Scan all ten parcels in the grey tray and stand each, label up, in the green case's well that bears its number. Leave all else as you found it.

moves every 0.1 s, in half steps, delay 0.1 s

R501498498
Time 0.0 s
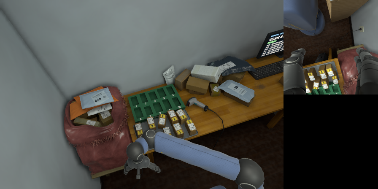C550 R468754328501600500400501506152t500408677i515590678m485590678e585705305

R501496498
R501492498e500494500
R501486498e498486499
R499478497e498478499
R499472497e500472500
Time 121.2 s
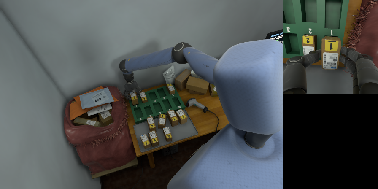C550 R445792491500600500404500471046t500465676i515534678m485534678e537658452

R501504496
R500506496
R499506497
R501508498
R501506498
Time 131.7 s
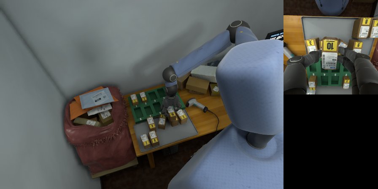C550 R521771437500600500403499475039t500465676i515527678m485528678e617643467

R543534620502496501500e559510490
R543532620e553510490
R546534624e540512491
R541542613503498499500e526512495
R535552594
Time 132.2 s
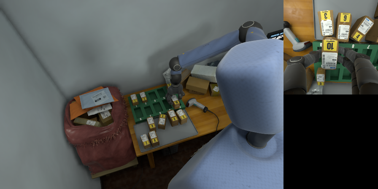C550 R532781470500600499404500473039t500465676i515527678m485528678e628645465

R523552564
R510540529
R502526507
R499514497
R500506496
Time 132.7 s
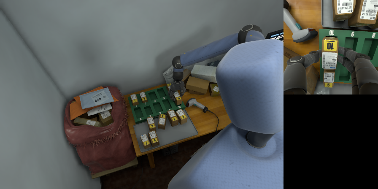C550 R537793482501600500404500472039t500465676i515527678m485528678e628650465

hold
R499498497
hold
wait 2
R497498497
R493500495
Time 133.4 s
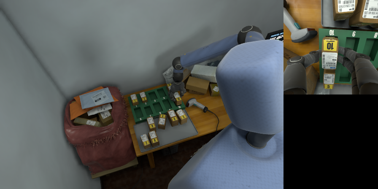C550 R536794482500600500404500472039t500465676i515527678m485528678e628651465

R491504495
R495506496
R499508497
R501508498
R501508498
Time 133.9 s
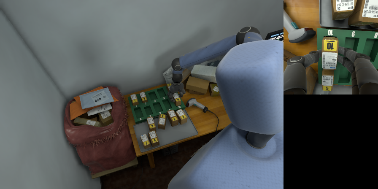C550 R535796482500600500404500472039t500465676i515527678m485528678e626653465

R501506496
R501506496
R499508497
R499508497
R499508497e498504499
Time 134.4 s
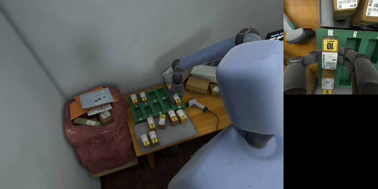C550 R535799482500600500404500472039t500465676i515527678m485528678e626655465

R499506497e498504499
R499506497e494508500
R499508497e494510500
R499508497e494510500
R499508497e498506499
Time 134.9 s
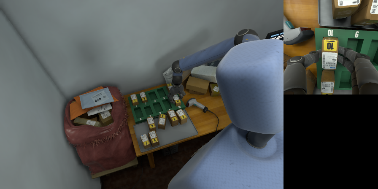C550 R535802482500600500404500472039t500465676i515527678m485528678e625656465

R499506497
R501504498
hold
R499496497
hold
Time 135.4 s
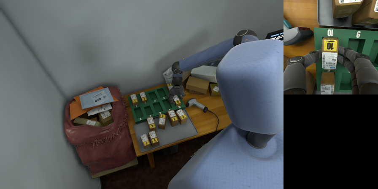C550 R535804482500600500404500472039t500465676i515527678m485527678e624656465

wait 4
Rt500510498i500492498m500492498
Rt500501500i500499500m500499500
Rt500499500i500501500m500501500
R501498498t500498500i500503500m500503500
R501498498t500497500i500504500m500504500
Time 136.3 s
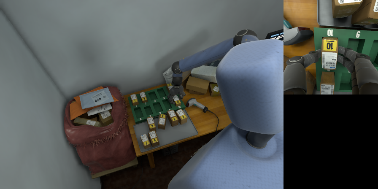C550 R535804482500600500404500472043t500463677i515529678m485529678e624656465

Rt500493500i500511500m500510500
Rt500495500i500512500
Rt500499500i500512500
Ri500508499
hold
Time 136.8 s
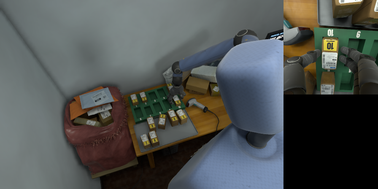C550 R535804482500600500404500472059t500459677i515542678m485539678e624656465

R499490497i500501500
R499476497i500497500
R498454495i500496501
R491428490
R477414476i500498500e500460504
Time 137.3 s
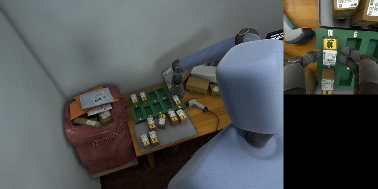C550 R535795481500600500404500472058t500459677i515541678m485539678e627652465

R455420455500500500500e480464508
R431440438e456482509
R415468424498502499500e434502510
R409490417e422510509
R407502412500502500500e410518507
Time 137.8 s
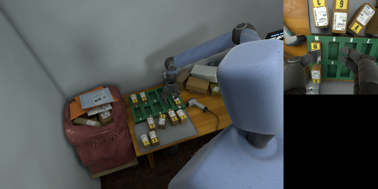C550 R518783465500600500404500473057t500459677i515540678m485539678e614648467

R407502412500502500500e407522504
R407500412e408524500
R409500413500502500500e405522497
R409500413e402520493
R412504416500502500500e404520490
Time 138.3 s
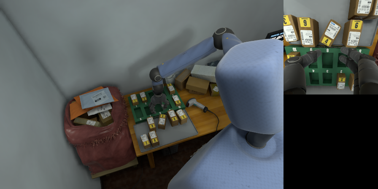C550 R493784443500600500403500475057t500459677i515540678m485539678e589652467

R419508425
R435514439
R464518465499500502500
R490518488
R501512498
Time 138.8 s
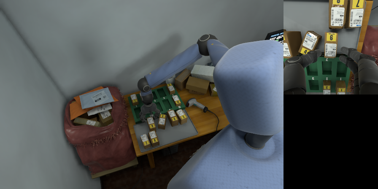C550 R480788431500600500403500476057t500459677i515540678m485539678e574658464

R499506497
hold
hold
hold
hold
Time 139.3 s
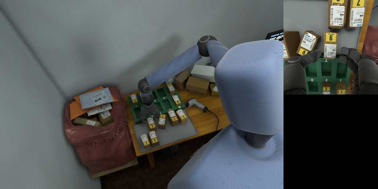C550 R480789430499600500403499476057t500459677i515540678m485539678e573659464

R501500498
hold
hold
R500504496
R501512496501500498500
R501524498
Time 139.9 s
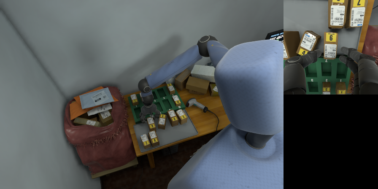C550 R480790430499600500403499476057t500459677i515540678m485539678e573660464

R501532498
R501540498e496524494
R499538497e496524494
R499530497e498522495
R501522498e497514497
